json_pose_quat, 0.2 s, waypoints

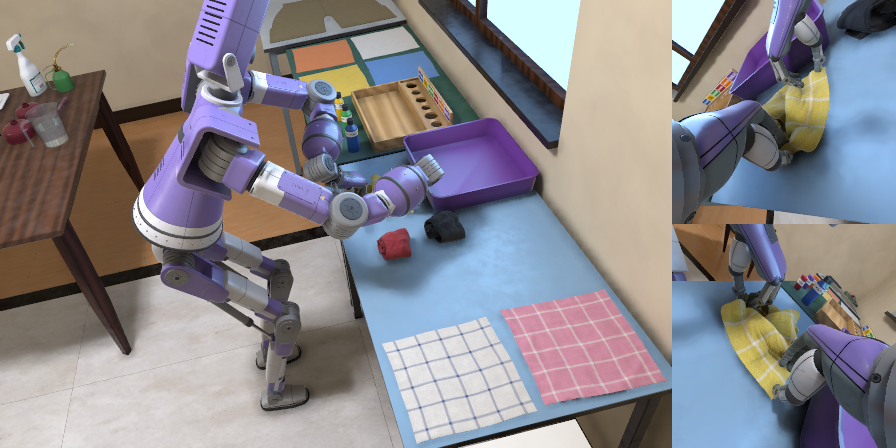R 535 -48 776, 5 7 -100, -25 97 5, 30, tips 15 26 123, 21 70 124, 4 71 125, -12 69 122. L 387 10 776, -4 14 -99, -93 -37 -2, 0, tips 16 -41 123, 21 -57 125, 4 -56 125, -13 -52 122. Base. Camera 203 -1318 1876, 6 75 -66, 97 -20 -13
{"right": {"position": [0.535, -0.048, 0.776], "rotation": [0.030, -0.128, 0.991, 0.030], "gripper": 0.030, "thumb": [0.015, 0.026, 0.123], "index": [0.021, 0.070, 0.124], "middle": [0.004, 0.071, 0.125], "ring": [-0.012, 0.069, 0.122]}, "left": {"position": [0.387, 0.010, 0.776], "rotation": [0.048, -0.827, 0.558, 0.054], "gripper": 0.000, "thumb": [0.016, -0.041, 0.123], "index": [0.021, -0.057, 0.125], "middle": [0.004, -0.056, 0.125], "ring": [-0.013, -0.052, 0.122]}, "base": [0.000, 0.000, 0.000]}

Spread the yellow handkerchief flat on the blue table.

{"right": {"position": [0.534, -0.048, 0.774], "rotation": [0.029, -0.128, 0.991, 0.033], "gripper": 0.012, "thumb": [0.016, 0.040, 0.120], "index": [0.021, 0.064, 0.124], "middle": [0.004, 0.068, 0.124], "ring": [-0.012, 0.068, 0.122]}, "left": {"position": [0.387, 0.010, 0.775], "rotation": [0.047, -0.827, 0.558, 0.055], "thumb": [0.016, -0.049, 0.120], "index": [0.021, -0.051, 0.123], "middle": [0.004, -0.054, 0.124]}}
